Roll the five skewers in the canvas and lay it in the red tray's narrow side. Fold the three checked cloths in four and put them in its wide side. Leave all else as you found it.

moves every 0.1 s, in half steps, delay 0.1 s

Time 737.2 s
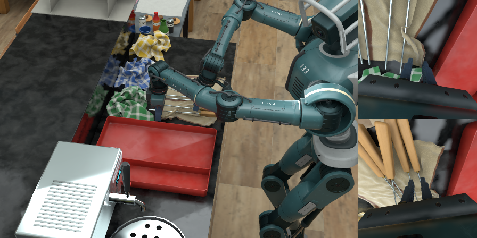C542 R516830633475597503489500401018e560757698 L481835624500600500491500400025e540779577

L502460497
L503450495500498500506e500470490
R499500502499502497500 L503446492e501468488
R498500503500504493500 L504450491500500500504e500470490
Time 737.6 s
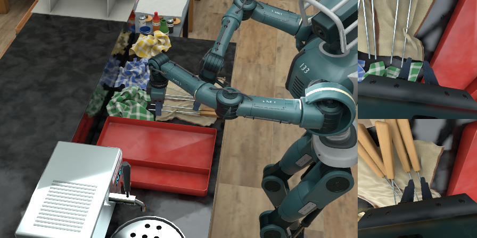C542 R516829633475597503489500401018e560757698 L481825623500600500491500400031e539774576

R496500507498504492500 L507460483
R496498509497504491500 L508464474500502500505
R494500513498504489500 L511470459
R491500513498504489500 L516472448500502500505
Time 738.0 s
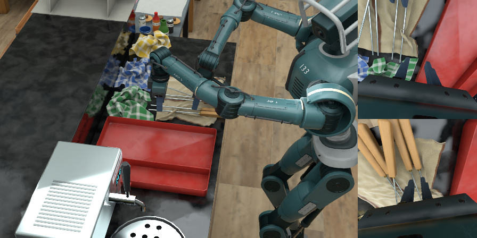C542 R515829634482598502485499401018e560758698 L483816618499600500491500400040e539769571

R490500515498504492500 L518474437501504498500
R489498517498504492500 L520474431499504497505
R488498518500504490500 L521474427
R489498517500504490500 L521476430500502500505
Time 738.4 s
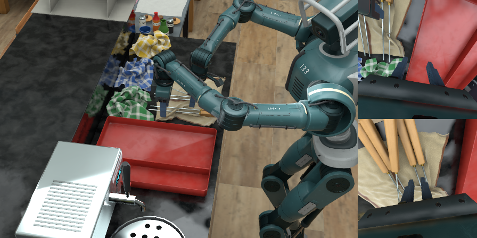C542 R512829638489599501482499402018e559760699 L487810604500600500488500401050e540767555

R491500513497506491500 L519480433
R492500512497506491500 L518484437499502497505e518488445
R492498512498504492500 L515486450499502497500e515492457
R494498508498504492500 L510488463500502500500e512494467
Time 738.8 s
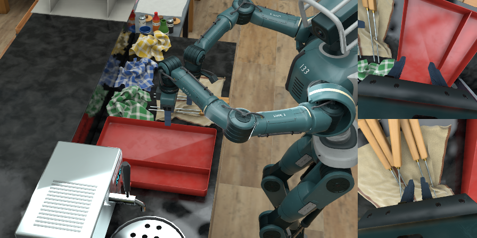C542 R510829641497600500478499402018e559762699 L491806590500600500487500401060e544766540

L506494480e507498483
L502498494
hold
hold
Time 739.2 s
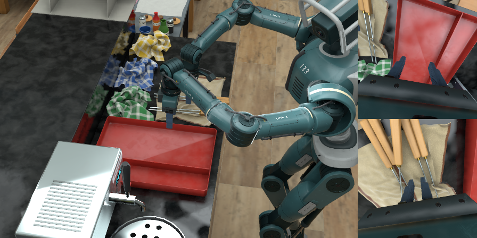C542 R510829641500600499477499403018e559763698 L493805586499600500486500401060e546765536

R505500506501508498500
R511500512501516498500
R516498518500518500500
R520498521500516500500
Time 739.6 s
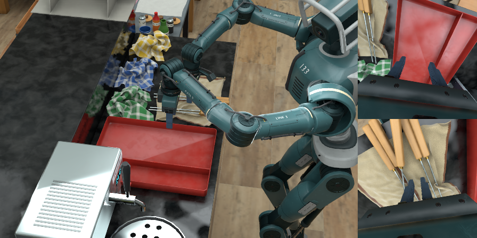C542 R511829643500600500470500405018e559763700 L493805586500600500486500401060e546765536

R519498522500516500500
R518498520500518500500e512488525
R516498516500518500500e511486520
R512498511500516500500
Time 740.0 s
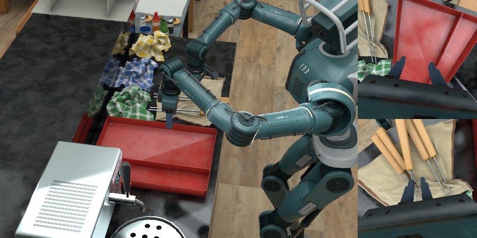C542 R515828648500600500457500410018e561761706 L493805587500600500486500401060e546765536

R507502507500510500500
R504508505
R503512502
R502514501
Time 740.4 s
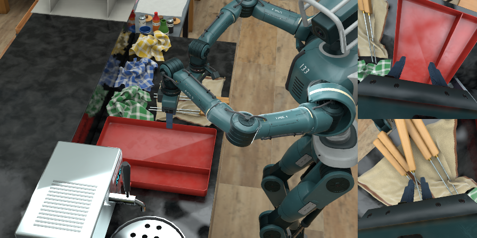C542 R517829649500600500452500412018e562760708 L493805586500600500486500401060e546765536

R500514500
R500512500
R500508500
hold
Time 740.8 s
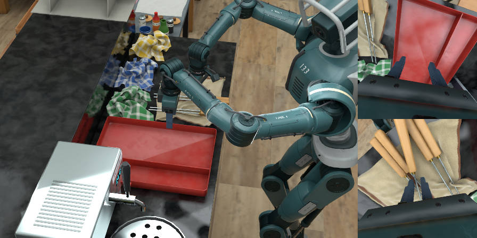C542 R517832650500600500452500412018e562761708 L493805586500600500486500401060e546765536

hold
hold
R500500500500500500493
hold
hold
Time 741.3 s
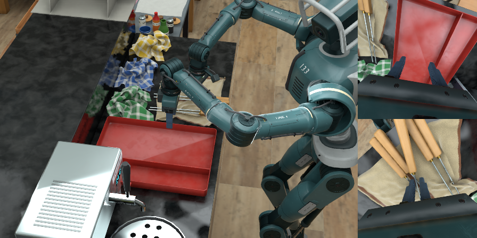C542 R517832650500600500452500412011e562762708 L493805586500600500486500401060e546765536

R502500501
R502498501500500500497
hold
R500500500
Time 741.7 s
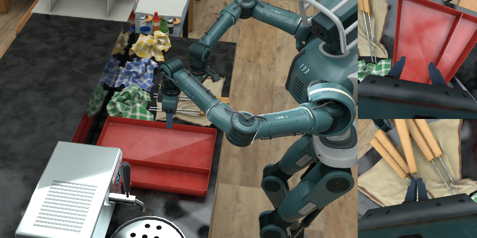C542 R517832650500600500452500412006e562761709 L493805586500600500486500401060e546765536

hold
R499500502500500500497
R501500503
hold
hold
